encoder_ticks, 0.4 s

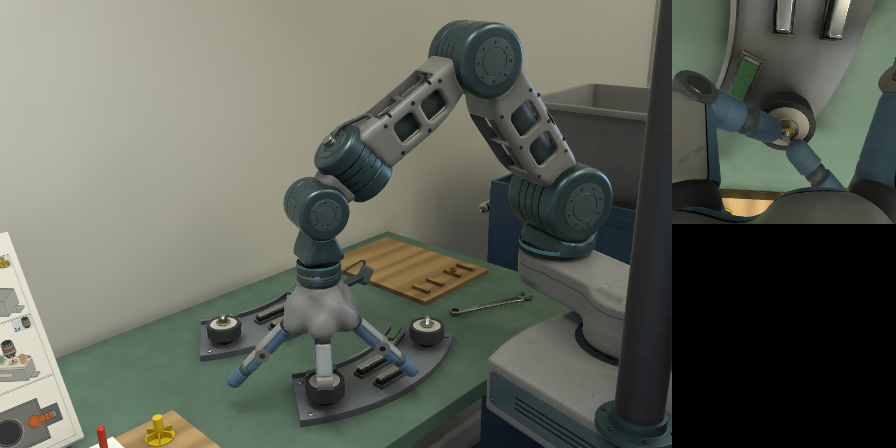R joints 7 -87 28 105 0 46 -71, 293 363 40, 0 0 -100, -88 48 0, 13, tips 0 -16 128, 124 0 138, 0 16 128, -124 0 138. Torso joints 566. Camera -448 787 582, 80 -49 -34, -53 -85 -4
2128,1061,2368,3248,2045,2574,1237,13,0,-16,128,124,0,138,0,16,128,-124,0,138,566

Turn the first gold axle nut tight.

2128,1061,2368,3247,2045,2574,1237,7,0,-11,128,124,0,139,0,11,128,-124,0,139,566
